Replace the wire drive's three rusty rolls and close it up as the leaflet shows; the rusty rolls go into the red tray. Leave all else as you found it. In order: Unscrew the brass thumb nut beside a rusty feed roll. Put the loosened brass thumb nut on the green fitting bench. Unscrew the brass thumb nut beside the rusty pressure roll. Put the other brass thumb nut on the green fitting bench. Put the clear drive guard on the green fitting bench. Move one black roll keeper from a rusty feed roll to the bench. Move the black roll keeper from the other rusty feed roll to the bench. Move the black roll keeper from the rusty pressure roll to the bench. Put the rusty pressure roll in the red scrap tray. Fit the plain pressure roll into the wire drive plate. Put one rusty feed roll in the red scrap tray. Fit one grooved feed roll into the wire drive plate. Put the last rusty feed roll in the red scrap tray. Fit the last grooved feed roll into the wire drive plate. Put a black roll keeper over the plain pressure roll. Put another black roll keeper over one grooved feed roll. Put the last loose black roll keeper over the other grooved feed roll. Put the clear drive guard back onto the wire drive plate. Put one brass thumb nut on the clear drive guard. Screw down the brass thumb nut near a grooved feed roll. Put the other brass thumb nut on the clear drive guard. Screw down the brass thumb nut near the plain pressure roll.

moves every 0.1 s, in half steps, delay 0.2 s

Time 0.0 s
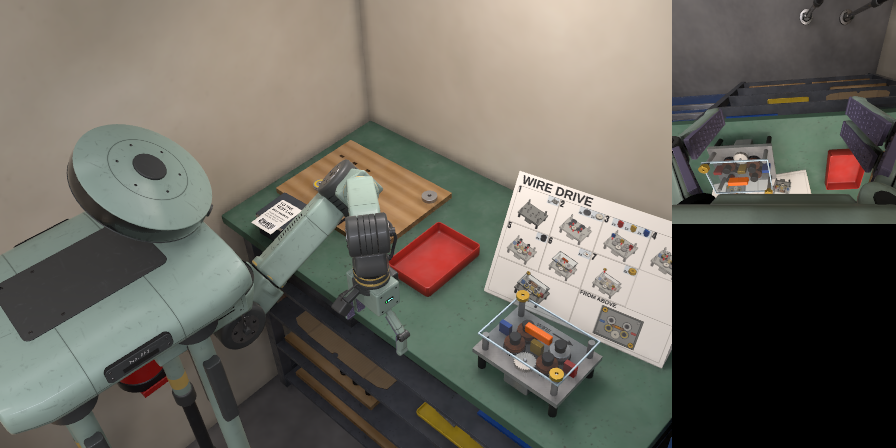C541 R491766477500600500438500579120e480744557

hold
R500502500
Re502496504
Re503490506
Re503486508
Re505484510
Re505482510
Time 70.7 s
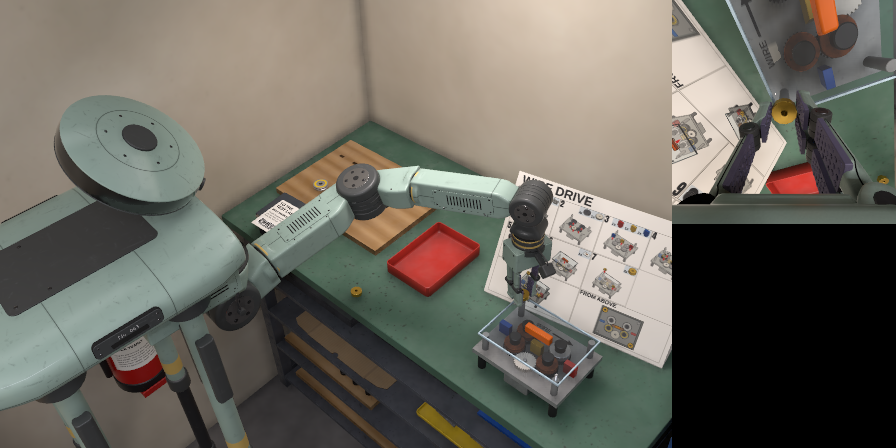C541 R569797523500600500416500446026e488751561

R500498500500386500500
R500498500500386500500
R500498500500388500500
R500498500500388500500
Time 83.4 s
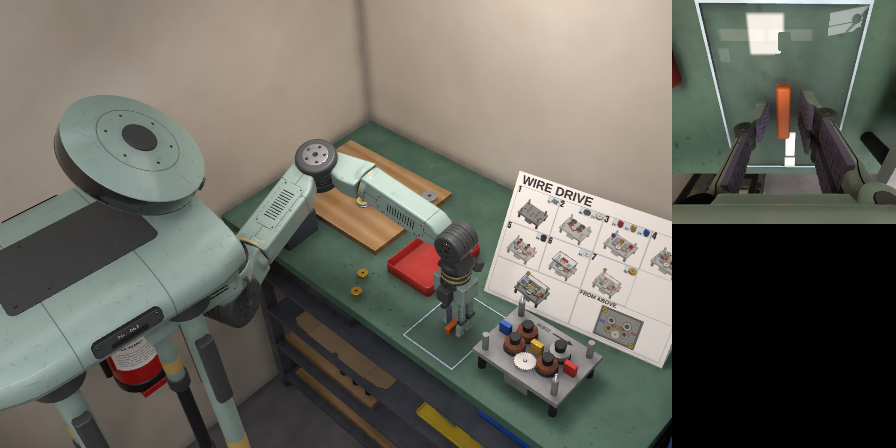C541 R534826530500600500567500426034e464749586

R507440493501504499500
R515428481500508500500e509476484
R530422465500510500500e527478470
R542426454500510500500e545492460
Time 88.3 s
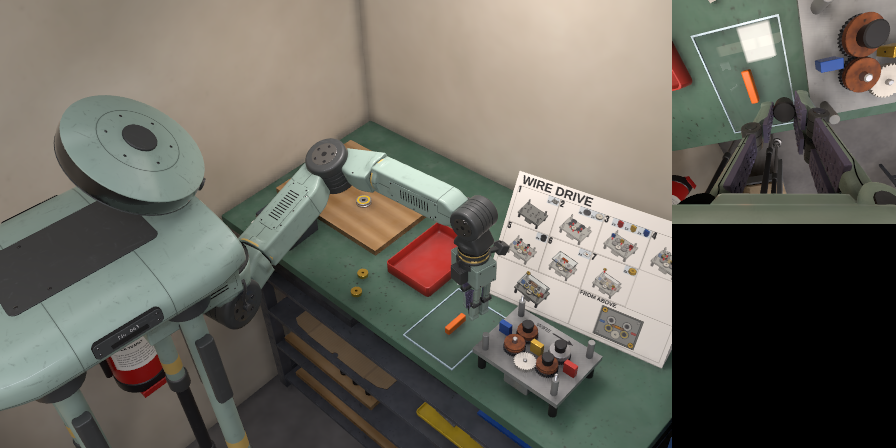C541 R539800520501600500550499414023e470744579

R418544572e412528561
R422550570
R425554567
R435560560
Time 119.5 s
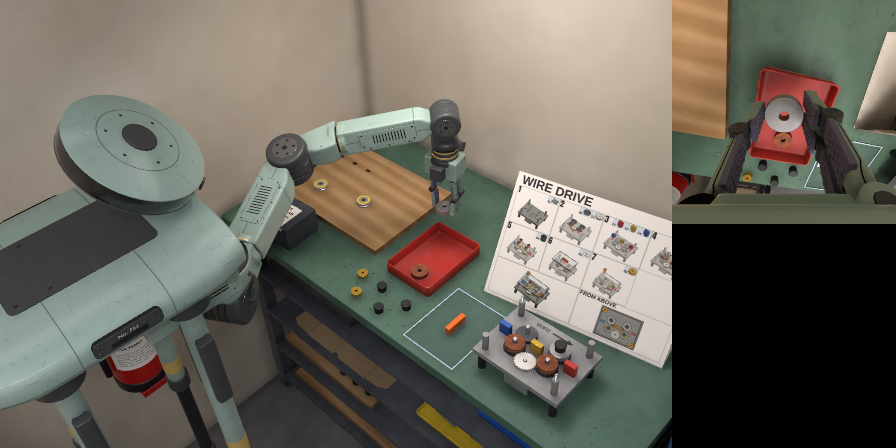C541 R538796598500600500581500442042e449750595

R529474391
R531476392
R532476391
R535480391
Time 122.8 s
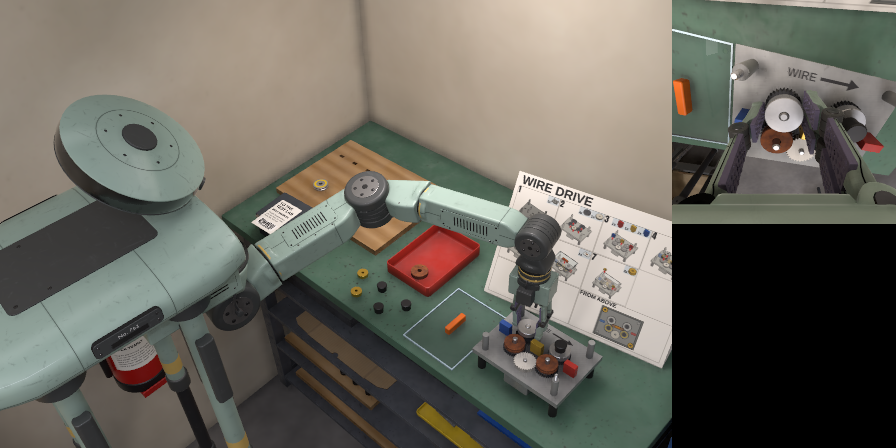C541 R570806509500600500581500442042e492751555

R500508500500500500515
R500504500500500500508
hold
R500500500
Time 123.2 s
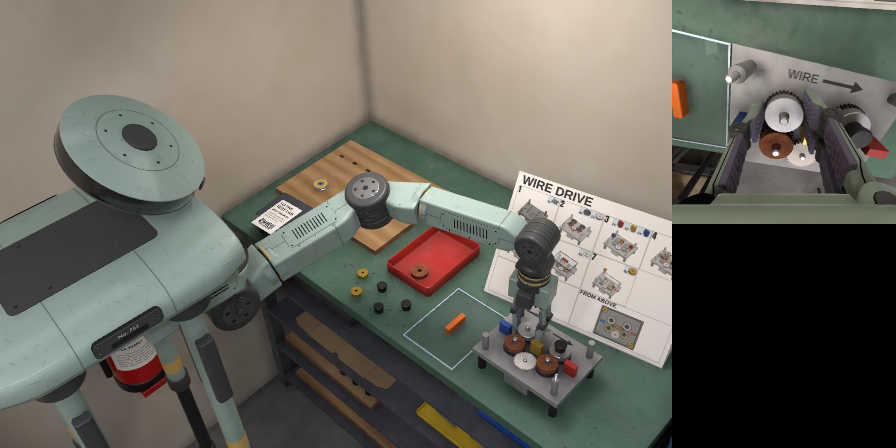C541 R570809509500600500581500442043e492752555

hold
hold
R500480500
R500456500500502500500
R501430493500510500500
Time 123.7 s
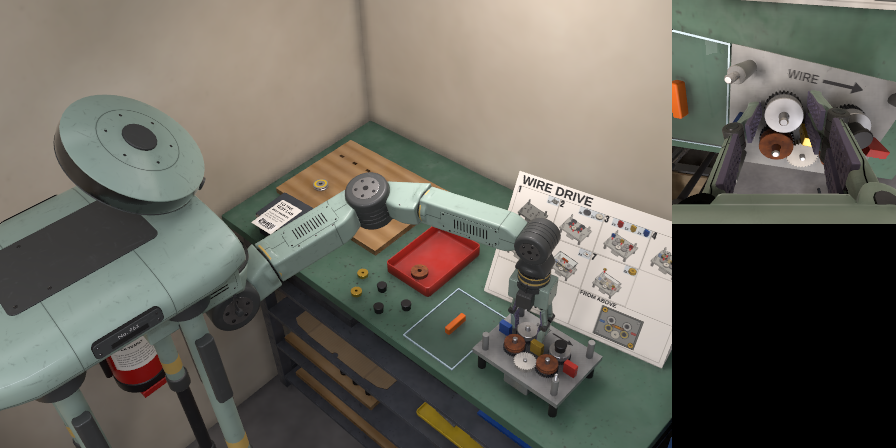C541 R570809509500600500581500442050e492752555

R502418480500520500500
R506422454500528500500
R512436430500532500500
R515468416501532501500
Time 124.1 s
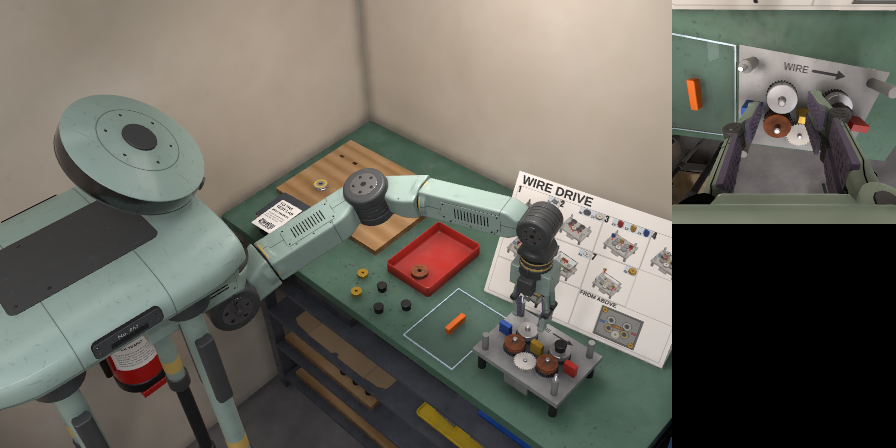C541 R570796507500600500577500436050e492747552

R513498414500532500500
R510532433500530500500
R507554460501524499500
R504556484
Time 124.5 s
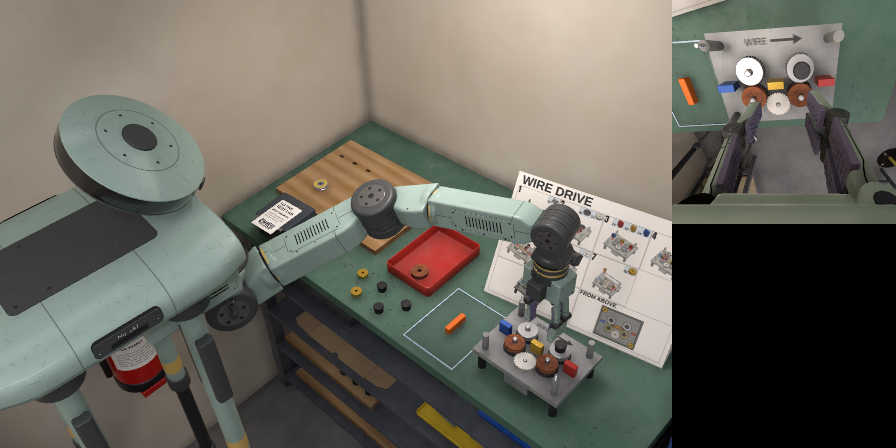C541 R573788491500600500560500420050e497744536

R500546494499504499500
R500528500
hold
hold
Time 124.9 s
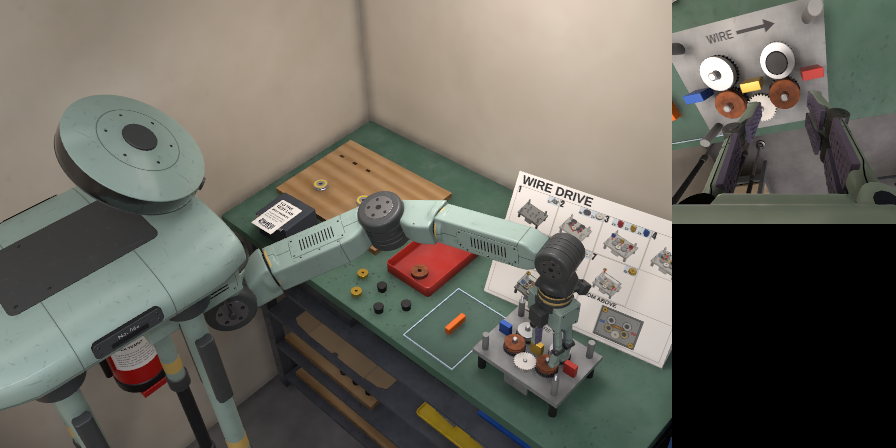C541 R573798485500600500550500414050e499749535

hold
R501510499
R501522499
R499530499
R500530500
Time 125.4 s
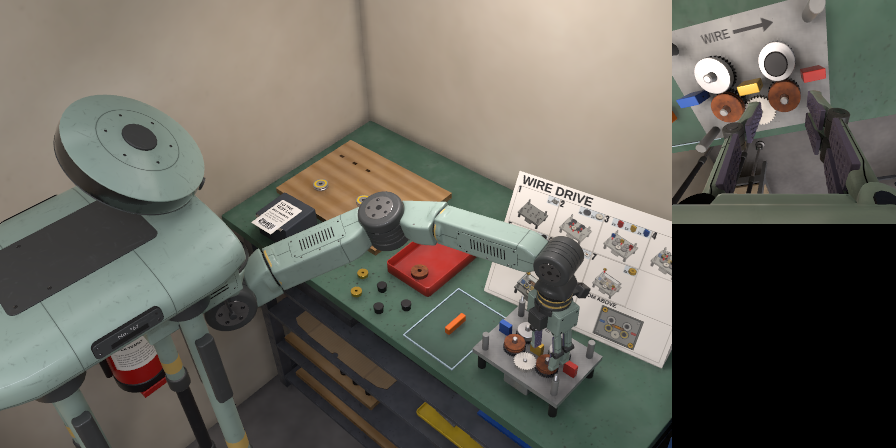C541 R574800485500600500550500414050e499750535

R500526500
R500524500
R500516500
hold
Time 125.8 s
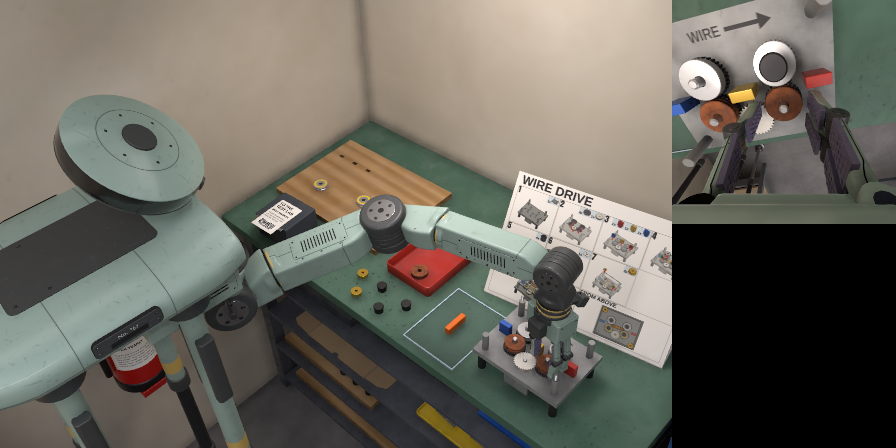C541 R574806485500600500550500414050e499753536

R500504500
R500502500500500500483
hold
R500498500
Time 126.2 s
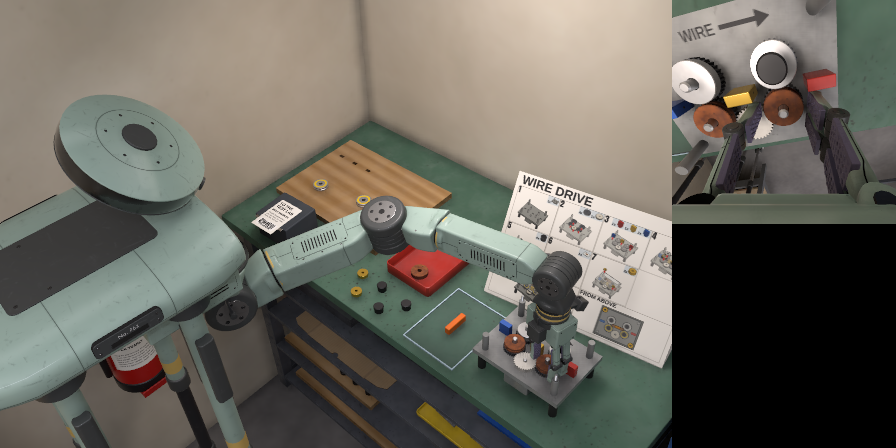C541 R574809485500600500550500414050e500754537

hold
R500498500
hold
hold
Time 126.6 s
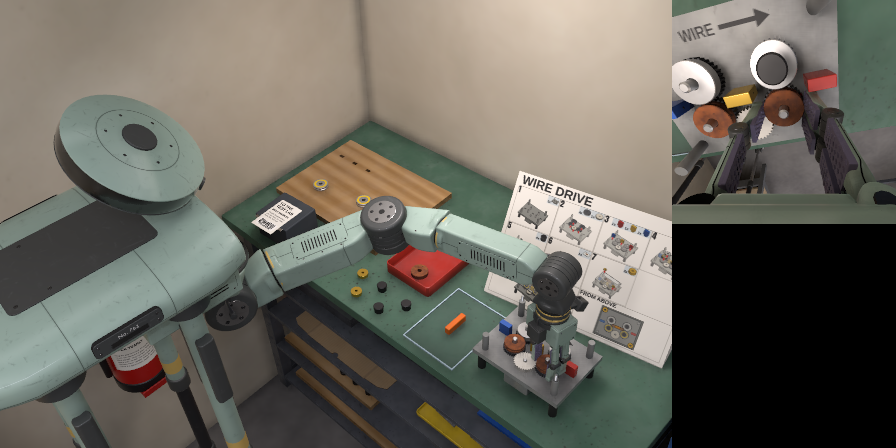C541 R574809485500600500550500414042e500754537

hold
hold
hold
R500480500
R499460501
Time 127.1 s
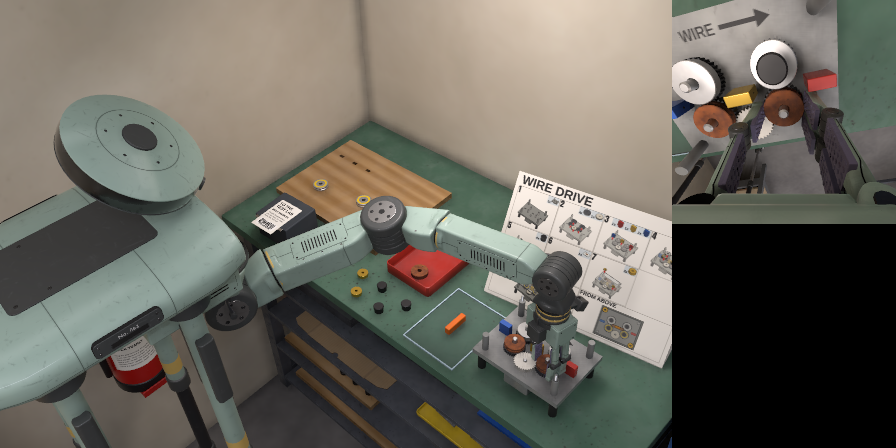C541 R574809485500600500550500414042e500754537

R497446506
R494446513
R481448542
R466452572
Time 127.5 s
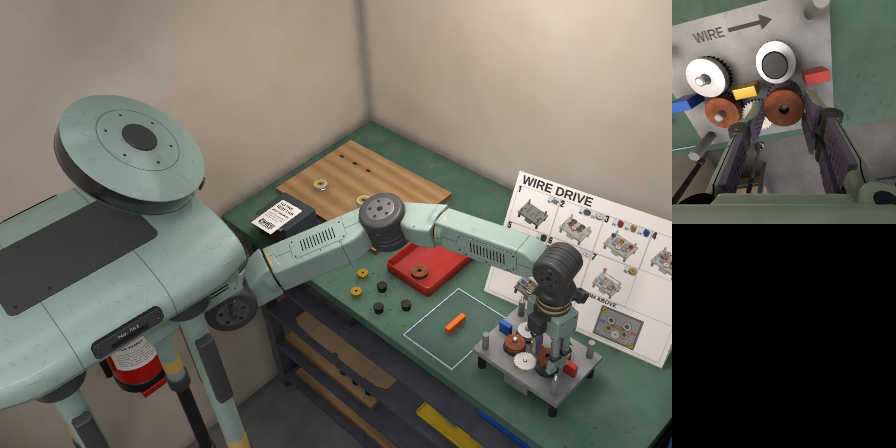C541 R573802485500600500550499414042e499751536

R456466593e460484591
R452484600e453492596
R450500606e449498597
R449504603
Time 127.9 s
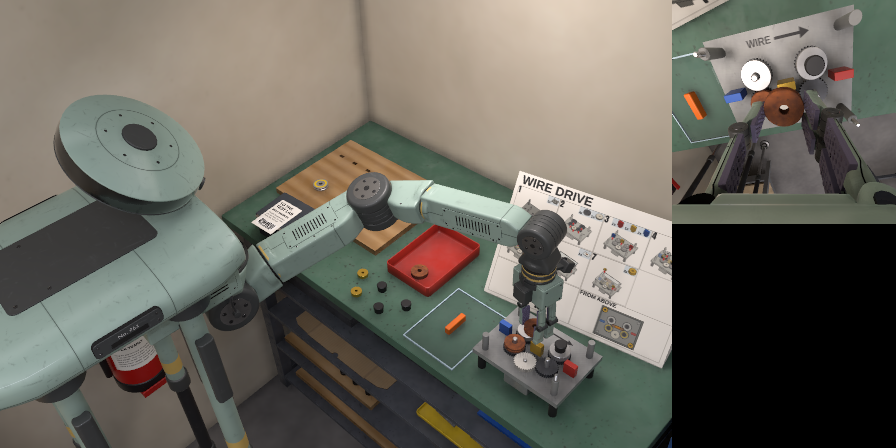C541 R566792501501600500550499414042e490745555

R450510606
R452514603
R451520604
R451522604
